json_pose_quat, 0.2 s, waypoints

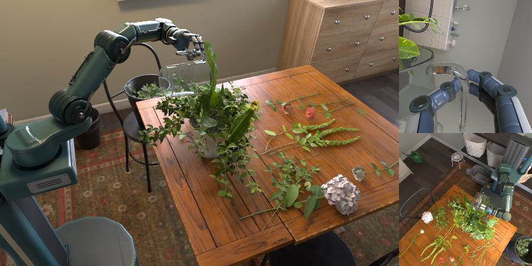R 619 43 434, 25 -97 1, 24 8 97, 2, tips 0 -10 121, 10 7 123, -10 7 122. Camera 300 -785 858, 27 70 -66, 93 -36 0
{"arm": {"position": [0.619, 0.043, 0.434], "rotation": [0.712, 0.680, 0.175, -0.001], "gripper": 0.002, "thumb": [0.000, -0.010, 0.121], "index": [0.010, 0.007, 0.123], "middle": [-0.010, 0.007, 0.122]}}

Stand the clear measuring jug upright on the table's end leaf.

{"arm": {"position": [0.611, 0.042, 0.435], "rotation": [0.711, 0.684, 0.162, 0.013], "gripper": 0.000, "thumb": [0.000, 0.015, 0.106], "index": [0.010, -0.014, 0.110], "middle": [-0.010, -0.017, 0.107]}}
